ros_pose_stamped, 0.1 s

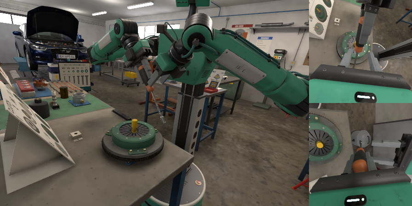R 527 107 345, 0 60 -80, -2 80 60, 29. L 532 162 344, -17 -67 -72, -98 13 11, 45. Base. Camera 948 489 445, -74 -59 -33, -64 76 9
right_pose: {position: {x: 0.5273, y: 0.1068, z: 0.3446}, orientation: {x: -0.010, y: 0.948, z: 0.317, w: 0.005}}
right_gripper: {position: 0.0291}
left_pose: {position: {x: 0.5318, y: 0.1620, z: 0.3442}, orientation: {x: 0.627, y: -0.684, z: 0.203, w: 0.312}}
left_gripper: {position: 0.0451}
base: {forward: 0.0000, left: 0.0000, turn_left: 0.000}

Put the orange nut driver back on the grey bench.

right_pose: {position: {x: 0.5275, y: 0.1066, z: 0.3448}, orientation: {x: -0.010, y: 0.948, z: 0.318, w: 0.006}}
right_gripper: {position: 0.0003}
left_pose: {position: {x: 0.5263, y: 0.1424, z: 0.3252}, orientation: {x: 0.627, y: -0.684, z: 0.204, w: 0.313}}
base: {forward: -0.0001, left: -0.0002, turn_left: 0.000}
